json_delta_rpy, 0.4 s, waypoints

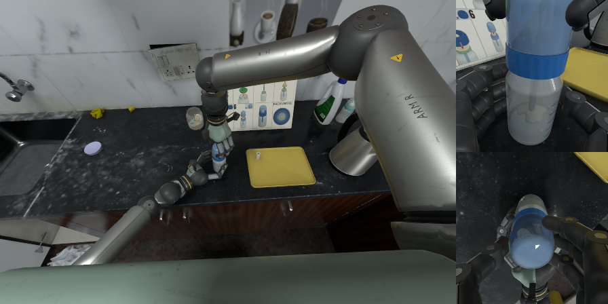R 528 19 148, -1 0 -100, -75 -66 1, 45, tips 0 -32 145, 23 20 146, 0 31 146, -23 20 146. L 528 22 60, 63 -77 -8, -77 -64 -1, 50, tips 0 35 144, 23 -31 146, 0 -33 146, -23 -33 146. Base. Head -2 54. Camera 128 -2 672, 59 -2 -81, -4 -100 0

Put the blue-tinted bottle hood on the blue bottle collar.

{"right": {"position": {"x": 0.1, "y": 0.0, "z": -1.7}, "rotation": {"roll": 0.2, "pitch": -0.1, "yaw": 0.0}, "thumb": {"thumb_x": 0.0, "thumb_y": -1.0, "thumb_z": 0.0}, "index": {"index_x": 0.0, "index_y": 1.1, "index_z": 0.1}, "middle": {"middle_x": 0.0, "middle_y": 1.1, "middle_z": 0.0}, "ring": {"ring_x": 0.0, "ring_y": 1.1, "ring_z": 0.0}}, "left": {"position": {"x": -0.3, "y": 0.3, "z": -2.4}, "rotation": {"roll": 0.1, "pitch": 0.3, "yaw": 0.0}, "grip": 0.41, "thumb": {"thumb_x": 0.0, "thumb_y": 1.2, "thumb_z": 0.1}, "index": {"index_x": 0.0, "index_y": -1.0, "index_z": 0.0}, "middle": {"middle_x": 0.0, "middle_y": -1.0, "middle_z": 0.0}, "ring": {"ring_x": 0.0, "ring_y": -1.0, "ring_z": 0.0}}}
